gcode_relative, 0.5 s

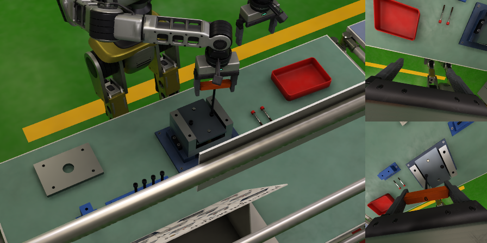R 495 -25 1156, 0 0 -100, -41 -91 0, 89. L 370 223 1132, 0 0 -100, -11 -99 0, 110. Base. Camera 1295 -699 2374, -49 35 -80, 56 83 2

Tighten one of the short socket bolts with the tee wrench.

T1 G91 G1 X0.1 Y-1.8 Z-0.2 A0.5 B0.2 C-61.7 S79.4
T2 G91 G1 X0.0 Y0.0 Z0.0 A0.0 B0.0 C0.0 S110.0
